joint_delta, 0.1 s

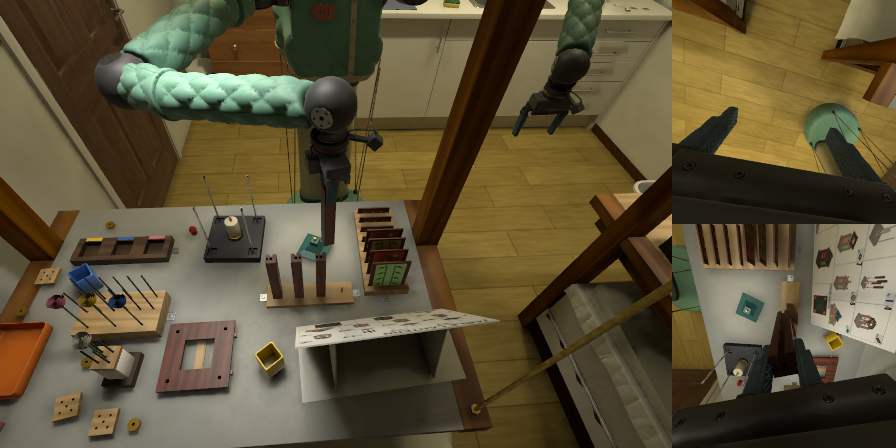R joints 82 34 -75 98 -96 101 -39, 808 -94 404, 1 0 -100, 98 20 0, 26. L joints 17 108 -39 126 91 -62 28, 479 599 283, 0 0 -100, 0 -100 0, 110. Torso joints 830. Base. Camera 1317 -160 937, -62 10 -78, 12 99 3

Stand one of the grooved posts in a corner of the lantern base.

R502557505552522502338484 L500499501499500499500500 B500500500
